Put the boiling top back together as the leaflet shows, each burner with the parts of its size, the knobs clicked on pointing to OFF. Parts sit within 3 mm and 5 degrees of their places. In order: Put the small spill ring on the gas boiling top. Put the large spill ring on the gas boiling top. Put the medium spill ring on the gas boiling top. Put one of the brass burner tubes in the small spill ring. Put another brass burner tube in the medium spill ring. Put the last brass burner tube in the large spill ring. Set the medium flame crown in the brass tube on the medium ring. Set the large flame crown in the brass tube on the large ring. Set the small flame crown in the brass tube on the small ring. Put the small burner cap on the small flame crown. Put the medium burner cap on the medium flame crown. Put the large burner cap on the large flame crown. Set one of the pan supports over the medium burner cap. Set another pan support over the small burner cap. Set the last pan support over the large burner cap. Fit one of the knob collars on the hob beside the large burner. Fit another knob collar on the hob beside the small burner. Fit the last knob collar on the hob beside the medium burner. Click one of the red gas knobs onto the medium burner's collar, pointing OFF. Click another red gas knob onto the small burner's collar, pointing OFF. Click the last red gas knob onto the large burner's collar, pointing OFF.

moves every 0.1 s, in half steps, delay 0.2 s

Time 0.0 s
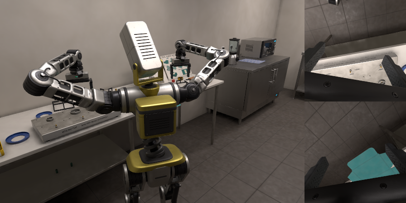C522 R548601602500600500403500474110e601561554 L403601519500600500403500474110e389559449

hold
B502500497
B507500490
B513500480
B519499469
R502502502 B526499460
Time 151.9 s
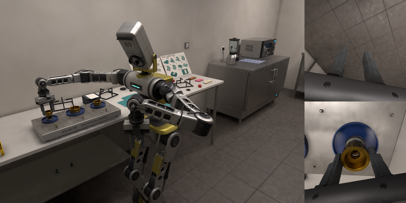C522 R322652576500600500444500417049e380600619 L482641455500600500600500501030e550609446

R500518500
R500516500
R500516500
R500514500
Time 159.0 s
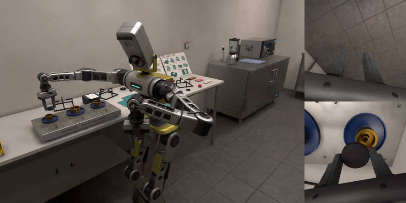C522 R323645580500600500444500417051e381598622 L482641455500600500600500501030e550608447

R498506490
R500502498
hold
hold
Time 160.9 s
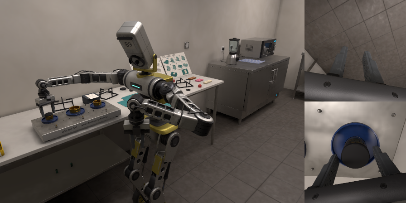C522 R322653576500600500444500417066e380601619 L482641455500600500600500501030e550608447

R502472506
R508462528
R516464562
R521474588
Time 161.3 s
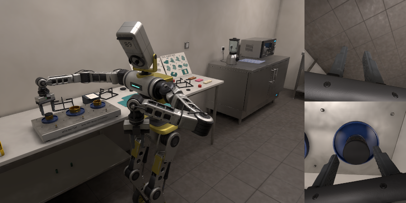C522 R322649578500600500444500417066e380600620 L482641455500600500600500501030e550608447

R525484598
R527490600
R525492600
R525492598
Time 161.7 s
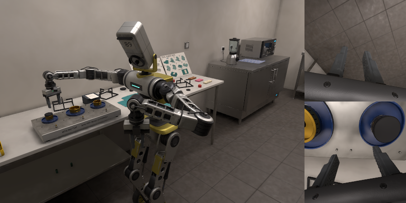C522 R328644600500600500444500417066e388598639 L482641455500600500600500501030e550608447

R525492598
R523492592
R522492580
R516494562
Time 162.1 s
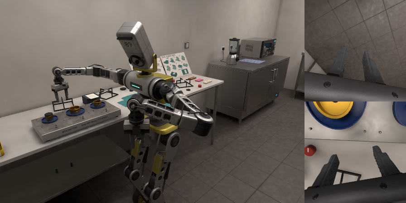C522 R333643619500600500444500417066e396597650 L482641455500600500600500501030e550608447

R510496542
R506498524
R504500510
hold
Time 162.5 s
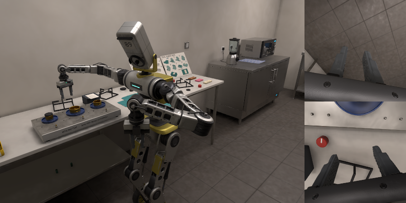C522 R336641632500600500444500417066e403596657 L482641455500600500600500501030e550608447

hold
hold
B500500497
B500500490
B500500480
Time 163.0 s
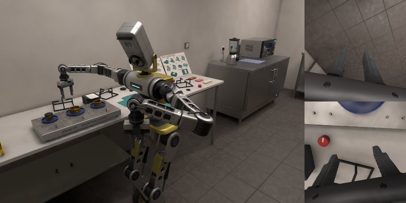C522 R337641632500600500444500417066e403596657 L482641455500600500600500501030e550608447

R500500502 B500500469
B500500458
R500500502 L498500500 B500500449
R500500502 B500500442
